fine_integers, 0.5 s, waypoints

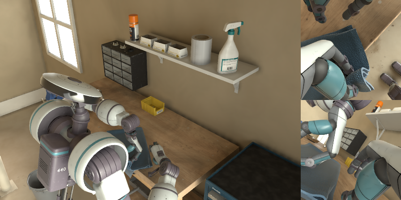R 514 12 73, 32 59 -74, 34 66 67, 45, tips 22 25 154, 30 91 155, 6 91 155. L 381 111 51, -61 16 -77, -74 20 64, 14, tips 22 -39 153, 30 -73 154, 6 -75 154. Camera -391 -1009 1255, 57 65 -50, 74 -67 -3
51433,1198,7332,6670,26976,10320,4505,2189,2530,15372,2988,9068,15457,606,9082,15453,38117,11080,5142,15946,-20813,-7447,1415,2204,-3906,15273,2993,-7265,15383,567,-7456,15375

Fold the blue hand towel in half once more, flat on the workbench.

50549,1890,7263,7876,26377,10081,4543,2175,2535,15375,2986,9074,15454,603,9118,15460,38098,11069,5151,15927,-20802,-7463,54,2223,-4974,14976,2969,-6624,15183,594,-7225,15318
